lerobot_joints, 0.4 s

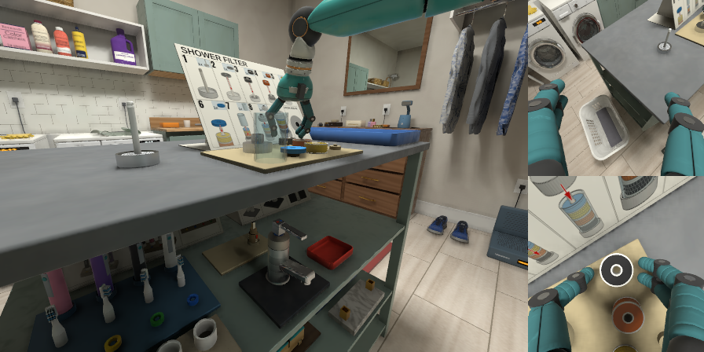R joints 115 87 -87 87 88 -70 137, 628 -426 925, 35 -12 -93, -32 -95 0, 58, tips 0 -38 145, 12 37 146, -12 37 146. L joints 20 91 62 135 103 -83 106, 399 287 1136, 72 -33 -61, -55 -81 -21, 126, tips 0 75 145, 12 -74 147, -12 -74 147. Torso joints 382. Base. Head -33 15. Camera 173 -51 954, 81 -53 -26, -55 -84 0
{"right_j1.pos": 114.6, "right_j2.pos": 87.2, "right_j3.pos": -86.6, "right_j4.pos": 87.3, "right_j5.pos": 88.0, "right_j6.pos": -70.3, "right_j7.pos": 136.7, "right_grip.pos": 46, "right_thumb_x.pos": 0.0, "right_thumb_y.pos": -38.0, "right_thumb_z.pos": 145.2, "right_index_x.pos": 11.5, "right_index_y.pos": 36.8, "right_index_z.pos": 146.3, "right_middle_x.pos": -11.5, "right_middle_y.pos": 36.8, "right_middle_z.pos": 146.2, "left_j1.pos": 20.3, "left_j2.pos": 91.0, "left_j3.pos": 61.9, "left_j4.pos": 134.6, "left_j5.pos": 102.9, "left_j6.pos": -82.7, "left_j7.pos": 106.4, "left_grip.pos": 100, "left_thumb_x.pos": 0.0, "left_thumb_y.pos": 75.2, "left_thumb_z.pos": 145.4, "left_index_x.pos": 11.5, "left_index_y.pos": -74.1, "left_index_z.pos": 146.5, "left_middle_x.pos": -11.5, "left_middle_y.pos": -74.1, "left_middle_z.pos": 146.5, "t1.pos": 381.7, "forward.pos": 0.0, "left.pos": 0.0, "turn_left.pos": 0.0, "pan.pos": -33.1, "tilt.pos": 15.0}

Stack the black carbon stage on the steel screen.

{"right_j1.pos": 113.1, "right_j2.pos": 87.1, "right_j3.pos": -86.8, "right_j4.pos": 87.6, "right_j5.pos": 87.4, "right_j6.pos": -68.7, "right_j7.pos": 137.2, "right_grip.pos": 46, "right_thumb_x.pos": 0.0, "right_thumb_y.pos": -38.3, "right_thumb_z.pos": 145.2, "right_index_x.pos": 11.5, "right_index_y.pos": 37.1, "right_index_z.pos": 146.3, "right_middle_x.pos": -11.5, "right_middle_y.pos": 37.1, "right_middle_z.pos": 146.2, "left_j1.pos": 20.3, "left_j2.pos": 91.0, "left_j3.pos": 61.9, "left_j4.pos": 134.6, "left_j5.pos": 102.9, "left_j6.pos": -82.7, "left_j7.pos": 106.4, "left_grip.pos": 100, "left_thumb_x.pos": 0.0, "left_thumb_y.pos": 75.2, "left_thumb_z.pos": 145.4, "left_index_x.pos": 11.5, "left_index_y.pos": -74.1, "left_index_z.pos": 146.5, "left_middle_x.pos": -11.5, "left_middle_y.pos": -74.1, "left_middle_z.pos": 146.5, "t1.pos": 381.7, "forward.pos": 0.0, "left.pos": 0.0, "turn_left.pos": 0.0, "pan.pos": -33.0, "tilt.pos": 15.0}
